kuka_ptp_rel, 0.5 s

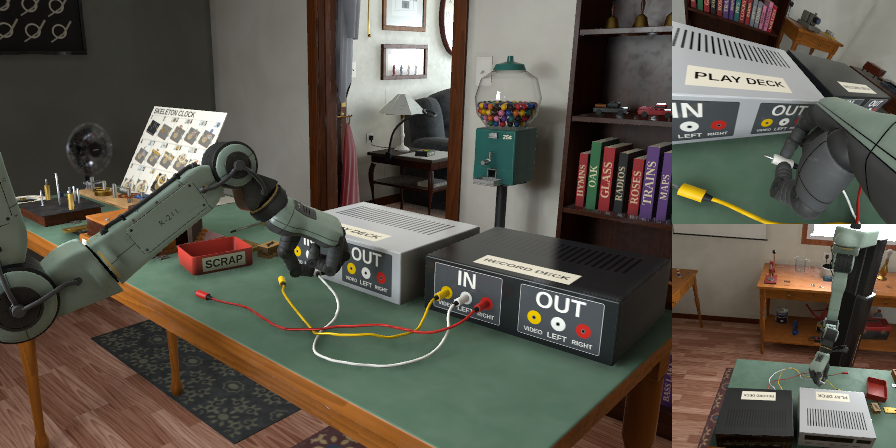R joints -36 2 119 -9 -79 32, 498 304 45, 3 24 -97, 99 12 6, 0, tips 22 42 128, 25 67 131, 8 54 76, -14 52 67. Torso joints 640. Base. Camera 566 -686 405, -4 97 -26, 100 3 -1

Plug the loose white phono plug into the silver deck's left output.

PTP_REL {A1 -8.11, A2 2.89, A3 -4.34, A4 -23.75, A5 -7.43, A6 29.05}
SET_thumb({thumb_x 0.0, thumb_y 1.1, thumb_z -0.5})
SET_index({index_x 0.1, index_y -0.7, index_z -1.3})
